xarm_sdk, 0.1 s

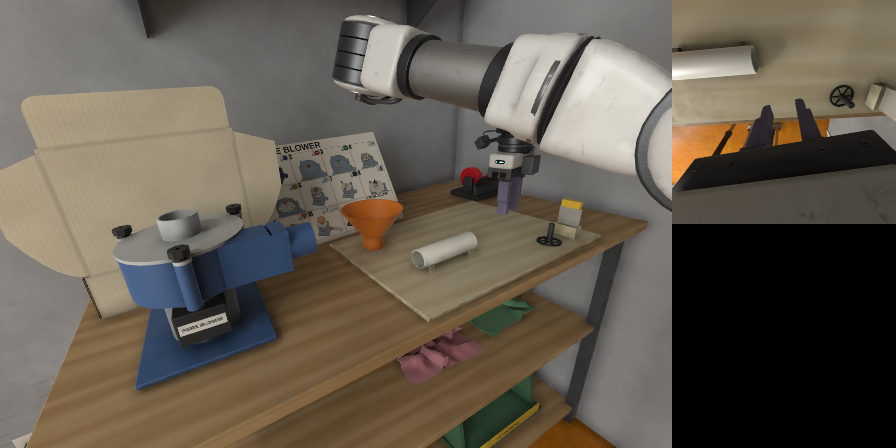R 590 -292 119, -1 1 -100, 15 -99 -1, 32. Base. Camera 186 326 362, 84 -40 -36, -46 -88 -9
arm.set_servo_cartesian([589.7, -291.8, 118.9, -179.3, 0.2, 8.8])
arm.set_gripper_position(248)
base.move(0.0, 0.0, 0.0)

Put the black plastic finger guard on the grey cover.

arm.set_servo_cartesian([577.5, -342.6, 106.9, -179.8, 0.0, 15.8])
base.move(0.2, 0.1, 0.0)
